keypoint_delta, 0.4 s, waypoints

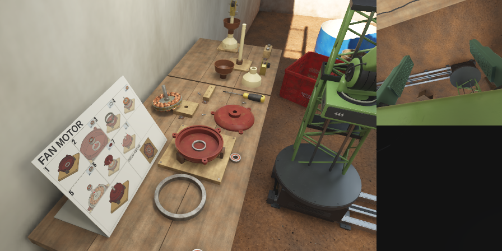R 579 448 85, 0 100 0, -93 0 38, 104. Base. Camera 728, 0 65 76, 100 0 0

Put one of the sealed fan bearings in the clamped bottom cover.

R500500500 B500523434
